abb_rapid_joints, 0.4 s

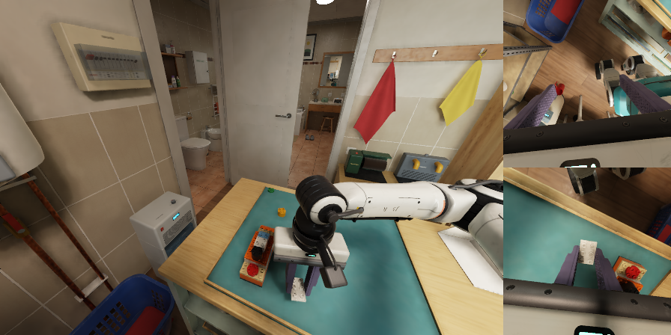R joints 79 57 -78 135 -92 96 -76, 318 -203 69, 0 0 -100, 46 89 0, 31. L joints 12 121 34 125 -37 103 -132, 232 292 324, 0 0 -100, 0 -100 0, 128. Torso joints 363. Base. Head -20 29. Camera 155 -31 500, 83 -29 -48, -34 -94 0
T_ROB_R: MoveAbsJ [78.8,56.8,-77.9,134.9,-92.3,96.2,-75.6], vmax, fine, tool0;
T_ROB_R: g_MoveTo 30.7;
T_ROB_L: MoveAbsJ [11.9,121.4,33.9,124.9,-36.5,103.3,-131.7], vmax, fine, tool0;
T_ROB_L: g_MoveTo 128.0;
Set_torso [363.2];
Set_base [0.0,0.0,0.0];
Set_head [-19.6,28.6];

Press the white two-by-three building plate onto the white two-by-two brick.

T_ROB_R: MoveAbsJ [83.9,46.3,-75.4,116.1,-89.2,101.0,-75.1], vmax, fine, tool0;
T_ROB_R: g_MoveTo 17.4;
Set_head [-19.5,28.6];
